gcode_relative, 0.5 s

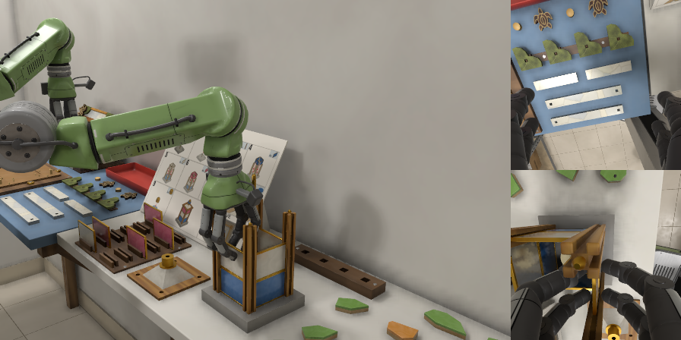R 534 -295 136, 9 1 -100, -97 -22 -9, 11, tips 18 -14 147, 18 14 147, -18 14 147, -18 -14 147. L 359 401 224, 0 0 -100, 0 -100 0, 126, tips 18 74 147, 18 -74 147, -18 -74 147, -18 74 147. Base. Camera 158 -1080 561, 45 84 -30, 88 -47 1

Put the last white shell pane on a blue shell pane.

T1 G91 G1 X-15.0 Y-3.6 Z45.8 A0.0 B0.0 C0.0 S12.0
